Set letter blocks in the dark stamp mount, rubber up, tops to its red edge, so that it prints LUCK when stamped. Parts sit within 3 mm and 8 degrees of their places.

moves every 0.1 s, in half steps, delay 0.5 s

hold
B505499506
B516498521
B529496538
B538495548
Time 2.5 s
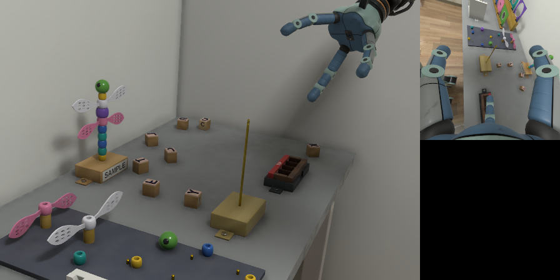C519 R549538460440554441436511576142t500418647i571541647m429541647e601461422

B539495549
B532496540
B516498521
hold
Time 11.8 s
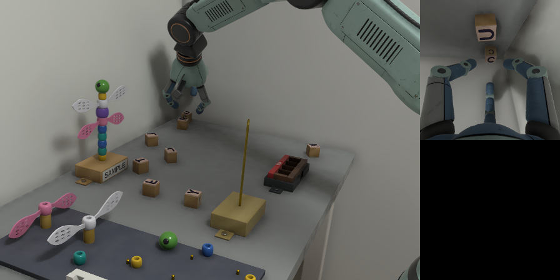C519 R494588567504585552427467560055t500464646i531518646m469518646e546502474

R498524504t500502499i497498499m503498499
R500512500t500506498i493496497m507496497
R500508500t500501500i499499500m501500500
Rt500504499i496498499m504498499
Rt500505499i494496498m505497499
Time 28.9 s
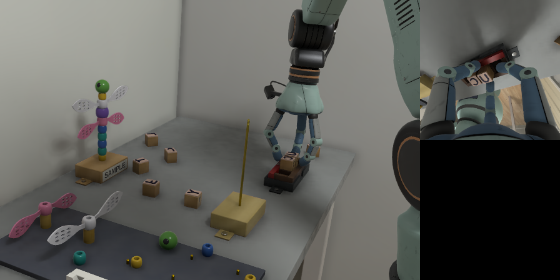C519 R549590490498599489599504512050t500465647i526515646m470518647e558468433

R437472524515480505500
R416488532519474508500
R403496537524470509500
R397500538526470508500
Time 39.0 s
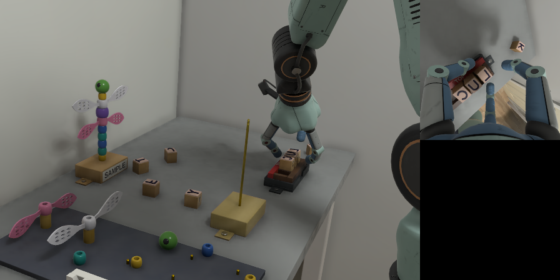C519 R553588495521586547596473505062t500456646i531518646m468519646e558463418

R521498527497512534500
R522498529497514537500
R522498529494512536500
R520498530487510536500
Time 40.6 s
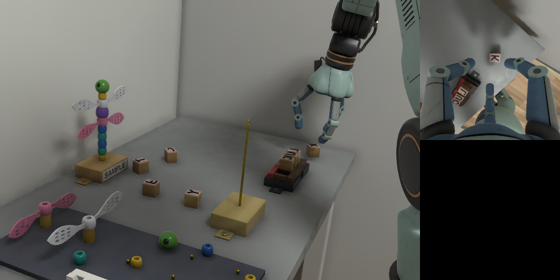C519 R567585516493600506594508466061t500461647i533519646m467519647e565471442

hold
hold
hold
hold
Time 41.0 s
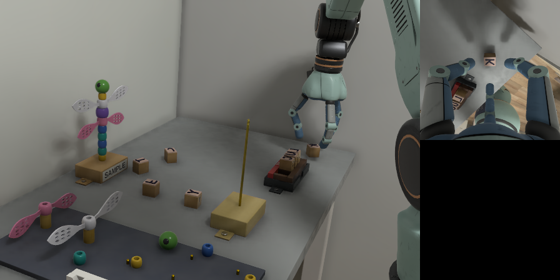C519 R567588516500600500594500465061t500461647i533519646m467519647e564474446

R499500498
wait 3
R500518500t500511500i491495500m509495500
R503534501t500512500i490494500m510494500
R501534502500498500500t500513500i490494500m510494500
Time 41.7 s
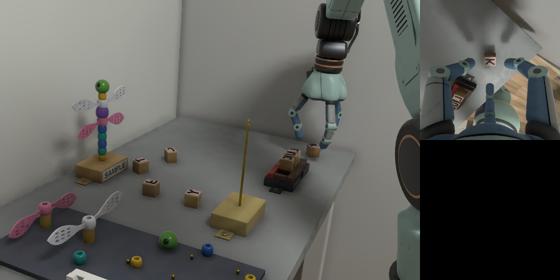C519 R567588516500600500594500465061t500461647i533519646m467519647e564474446

R500526500t500503500i496497500m505497500
R500516500t500505498i495497498m505497498
R500506500t500505500i496498500m504498500
Rm504498500
Ri497499501
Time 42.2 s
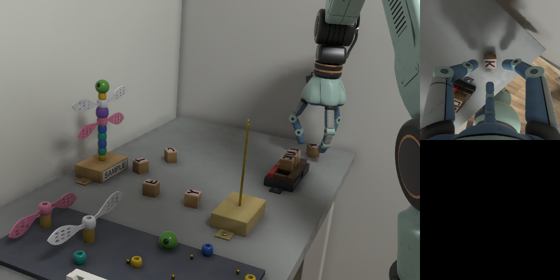C519 R567593516500600500594500465042t500471647i525515647m474515647e563476449

Rt500501499i498498499m502499499
Rt500504497i494495496m505497497
R500500500
R500490500t500506498i494495497m505497498
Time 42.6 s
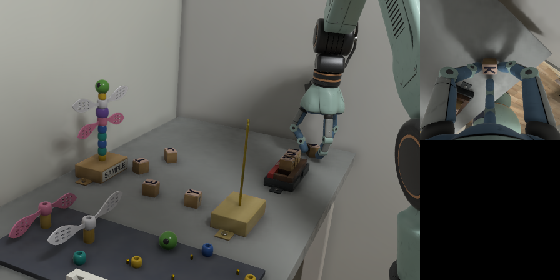C519 R567596516500600500594500466030t500478646i520512646m480511646e563477450

R498478497500502500500i495495498
R492454484500506500500t500506498
R483434468498512501500i496493498
R470428446498522501500
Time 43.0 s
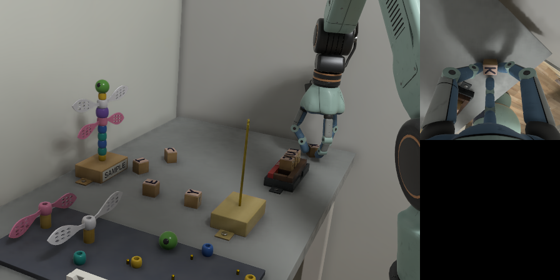C519 R567596516500600500594500466024t500479646i518511646m484509644e563477450

R458436422500532500500
R448458405500538500500
R445480400498540501500
R445494400497540502500
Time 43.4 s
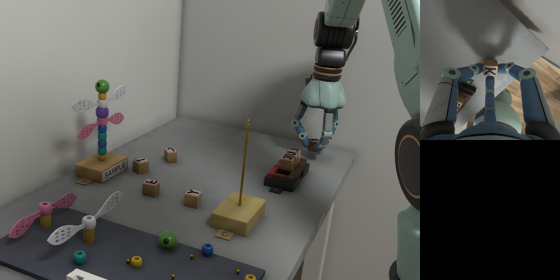C519 R566588514500600500593500462021t500480646i517512646m488507643e563472442

R447500404497540502500
R452502417498534501500
R465502437498526501500
R478506460497516502500
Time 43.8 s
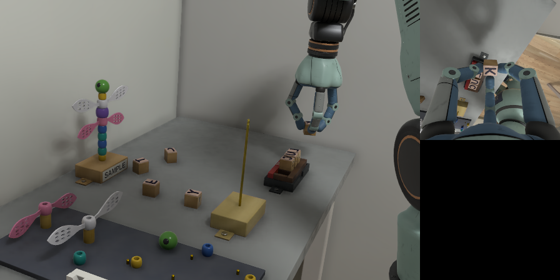C519 R556577496500600501580500441021t500480646i518512646m488507643e561463422

R490512483498508501500
R495530496
R499548498498500501500
R500544500
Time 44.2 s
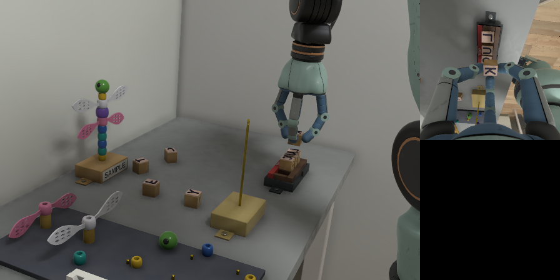C519 R545577477500600500561501421021t500480646i518512646m488507643e563460409

R498528501
R500514500i496492497
hold
hold
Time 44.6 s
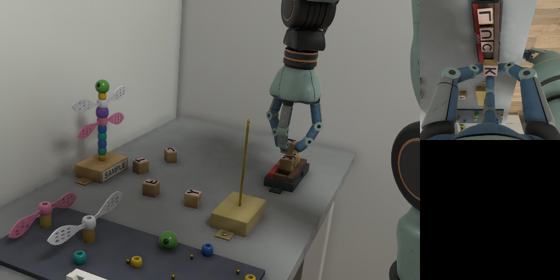C519 R543581473499600500557500418021t500480646i518512646m488507643e562461412

hold
R497502502503496498500
R494504506505492497500
R496506505503494498500
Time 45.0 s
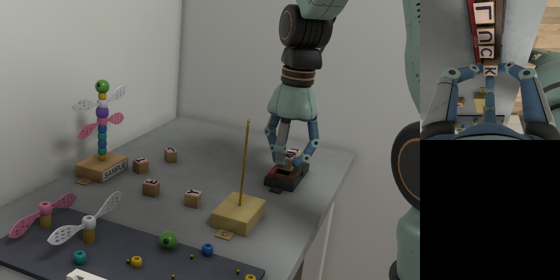C519 R543587473499600499557500418021t500480646i518511646m488507643e561462415

R499508503502496499500
R498510501
R498510501
R500508500
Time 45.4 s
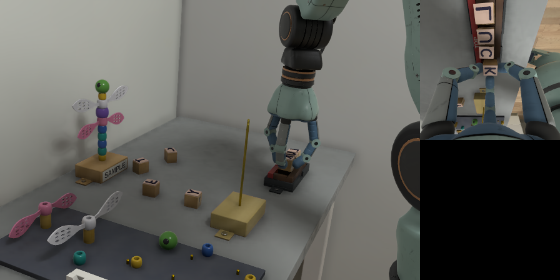C519 R543587473500600501559501419021t500480646i518511646m488507643e560462415

R500508500
R500508500
R500508500
hold
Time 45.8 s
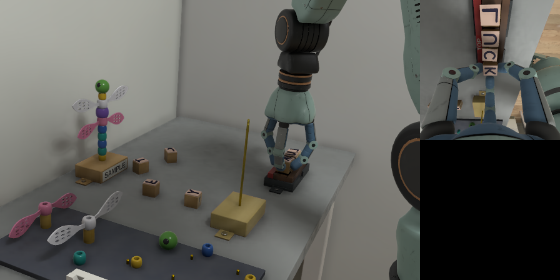C519 R542589474501600502561501421021t500480646i518511646m488507643e559462416

hold
Rt500504499i497494498
R499504498t500501500i499498500
Rt500499500i501500500m499501500
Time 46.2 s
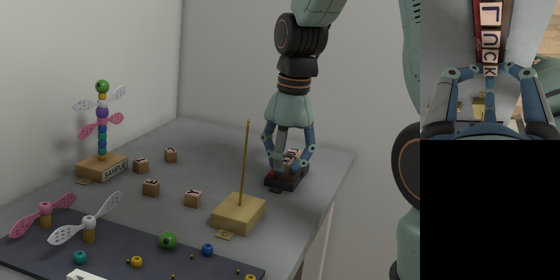C519 R542590474501600502561501421021t500480646i518511645m488507643e559463417

R499502498t500497500i503502500m497502500
R500500500t500495500i504502500m495503501
R500496500
R500484500m495503501
R501472502t500498500m494503502
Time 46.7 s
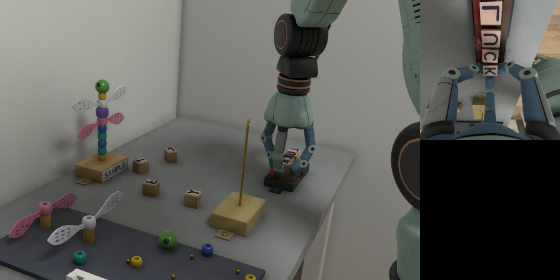C519 R542590474501600502561501421022t500479646i519512646m488507643e559463417

R501468502i501500500m494503502
R501470502i501500501m495503502
R500482500
Ri501500501
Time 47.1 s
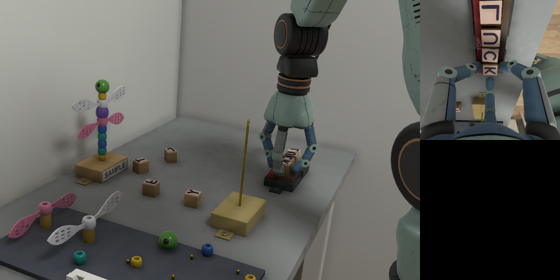C519 R542589474500600502561501421032t500474646i522513646m483510644e560462416

Ri501500500
hold
Rt500504501i495497500m504498501
R501498502i495498500m504498500
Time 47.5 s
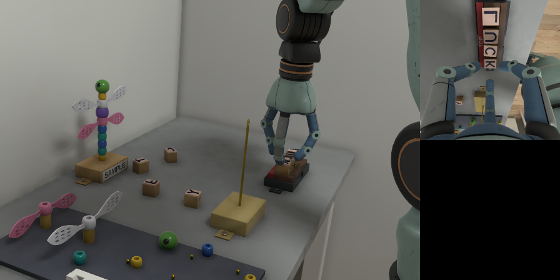C519 R542583474500600502561501420038t500473646i524514647m477513646e562461412

Rt500505500i495498500m505497500
R501498502t500506500i495497500m505497500
R502500503t500506500i496497500m505497500
R503502505497500499500t500505500i495497500m505497500
R503502505t500506500i495497500m505497500
R505502504t500506500i495497500m505497500
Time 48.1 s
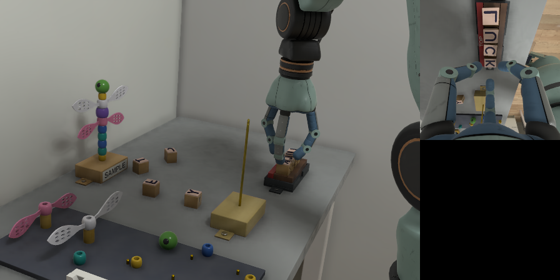C519 R542583474500600502561501421032t500476647i520512647m479512647e562461412

R504502502498500501500t500506500i495497500m505497500
R501502502t500506500i495497500m505497500
Rt500506500i495497500m505497500
R501500502t500506499i495497499m505497499
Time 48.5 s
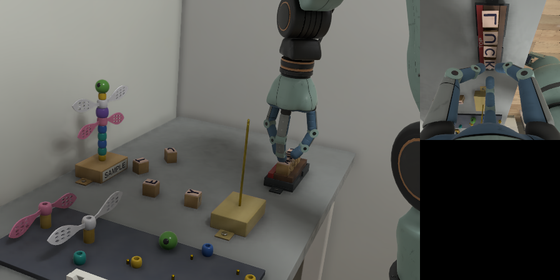C519 R543583475501600501561500420019t500483647i515509647m485509647e561461413

Rt500503499
Rt500505498i494497497m506496497
hold
hold
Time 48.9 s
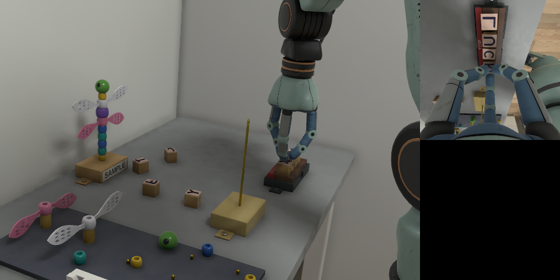C519 R543583476500600500561500421005t500491647i509505647m491506647e561462414

R499506498
R497512499
R498522501i495496497
R500530500
R502534499t500505497i493496496m507496496
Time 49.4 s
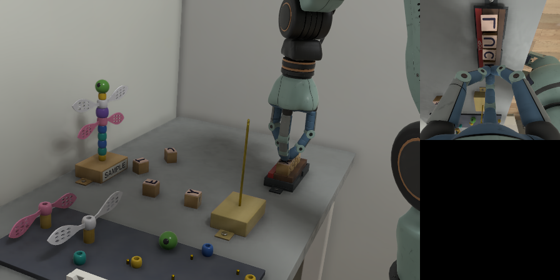C519 R543583476500600500561500420000t500494647i507504647m493504647e561462414

R502534499t500508496i490493494m511493493
R502536499t500509495i488492493m512492492
R501530497t500508496i489492494
R502500496
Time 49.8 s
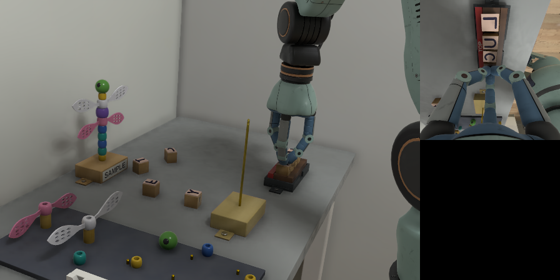C519 R543587476500600500561500420000t500494647i506505646m493505647e560462416

R503472498
R506464510
R511478522m512493493
R511494531
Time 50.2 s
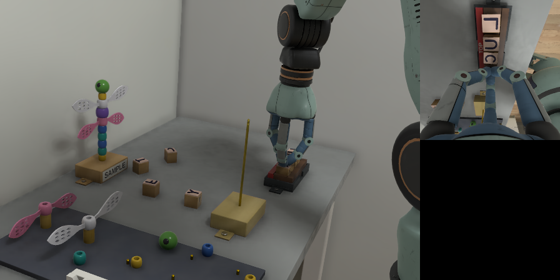C519 R543587476500600501561501420000t500495645i505505645m494505646e560462417

R511504526
R507510515
R501518502
R499528498t500507497i492495495m508495495
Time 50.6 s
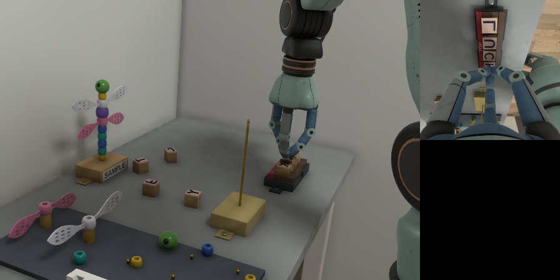C519 R544582478500600500561500420000t500494646i506504646m494504646e561462415

R500534500t500504499i496497498m505497498
R500532500t500503498i496497498
R500534500t500505497i493494496m509495495
R500536500t500508496i489492494m512492493
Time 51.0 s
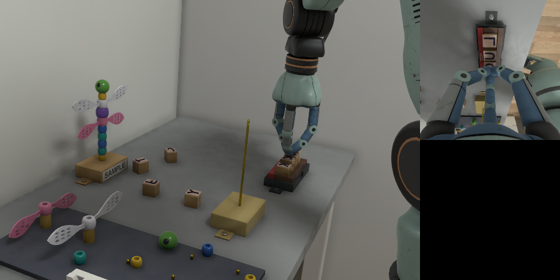C519 R546584482500600500561500420000t500494646i506504646m494504647e560463418

R500530500
R500500500
R500470500
R504464511
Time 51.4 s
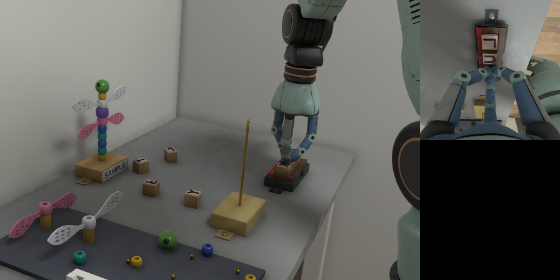C519 R546587482500600501561501420000t500495645i506505645m494505646e559463421

R511476522i489493493m512493492
R512494528
R511504526
R507510515
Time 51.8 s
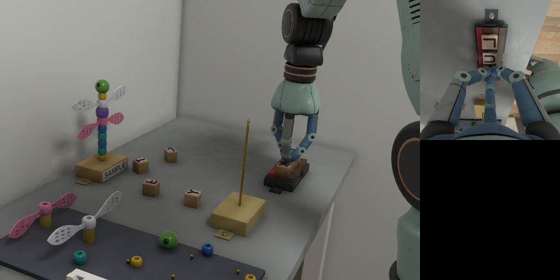C519 R546585482500600500561500420000t500494646i506504646m494504647e560463419

R502518503
R499528498t500507497i492495495m508495495
R499534498t500503498i496497497m504498497
R500534500t500505498i494496497m507496496
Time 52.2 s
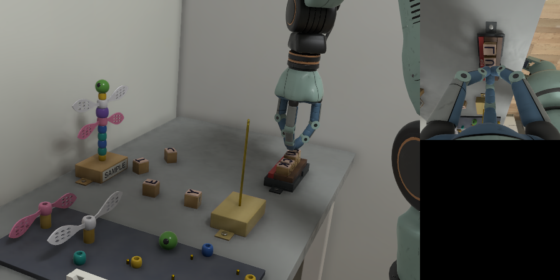C519 R548582487500600500561500420000t500494646i506504646m494504647e560463421

R499534498t500507497i492494495m509494494
R501536497t500507497i491493495m511493494
R501530497t500508497i490492495
R501500497t500508496i489492494m512492493
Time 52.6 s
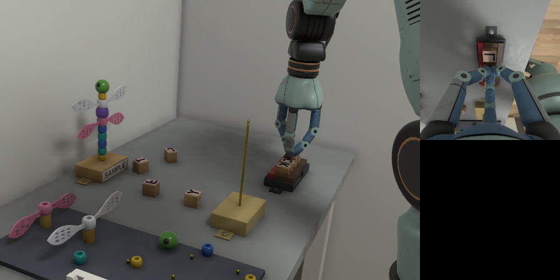C519 R548587487500600500561500420000t500495646i506505646m493504647e559465424

R502472499
R507464512
R512476523
R511494531
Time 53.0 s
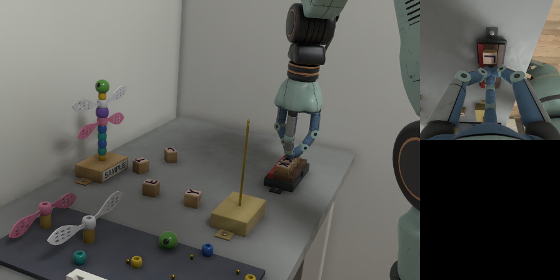C519 R548587488500600501561501421000t500495645i505505645m493505646e559465424

R510502529
R507510515
R502518503
R499528498t500506497i492494496m509494495
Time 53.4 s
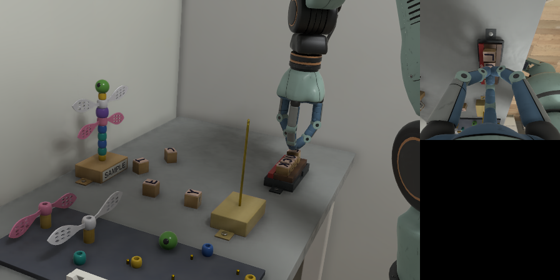C519 R550582490500600500561500420000t500495646i505505646m493504647e560464423

R499536498t500503499i496497498m505497498
R498534501
R500534500t500506497i493495496m509495495
R500536500t500508496i489492494m512492493
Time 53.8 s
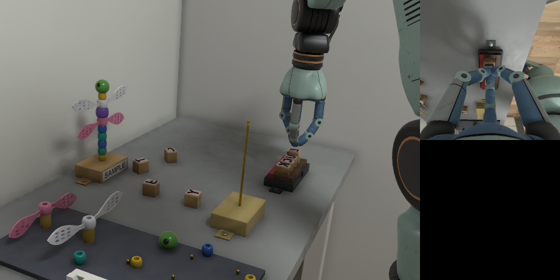C519 R551584494500600500561500420000t500495646i505505646m493504647e560465427

Rm512492493
hold
hold
R500528500t500505497i493493495m509493494
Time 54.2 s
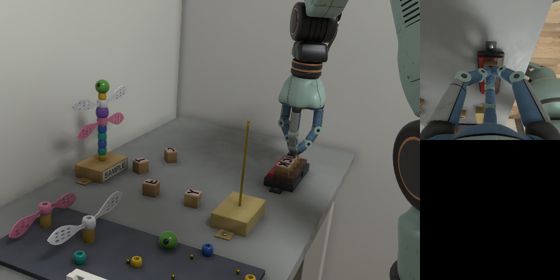C519 R551587494500600501561501421000t500495646i505505646m493505647e559466429

R501518497t500492500i505500499m497500498
R501492495503500501500t500480501i518508501m483508500
R501460490508500502500t500476502i523511502m479512501
R501432478517500506500t500479501i518510502
R504422467526500508500t500489500
R505430462531500509500t500496500m496502500
R504440460535500512500
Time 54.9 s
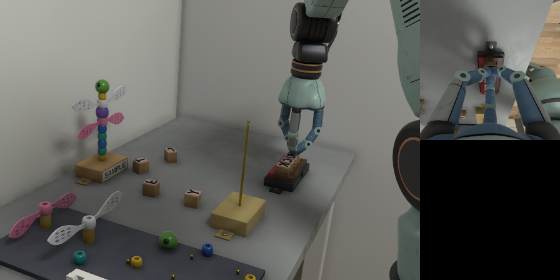C519 R551587493500600500561500421001t500492644i507505644m492505645e559466427

R504462465531500509500
R504484476520500507500
R501496490509500504500
hold
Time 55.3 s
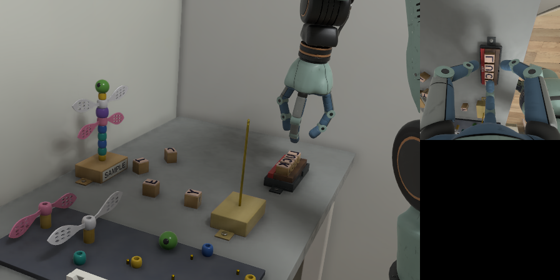C519 R551573489496599516560516422048t500467646i528516647m473516647e565460405

hold
hold
hold
hold
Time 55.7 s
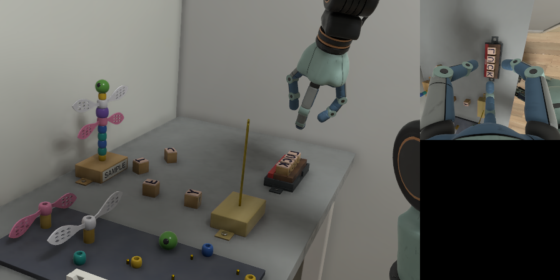C519 R552566483489593536559535427049t500467647i528516647m472516647e568459388

hold
hold
hold
hold
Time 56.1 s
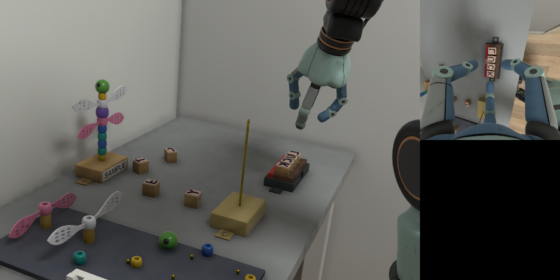C519 R552566483489593536559535427049t500467647i528516647m472516647e568459389

hold
hold
hold
hold
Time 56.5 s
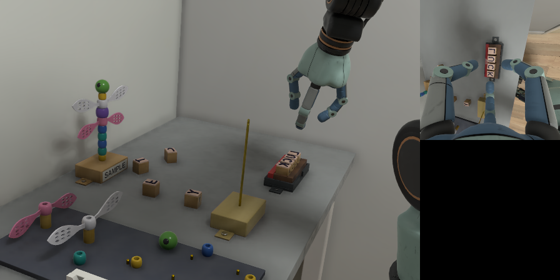C519 R552566483489593536559535427049t500467647i528516647m472516647e568459389

done
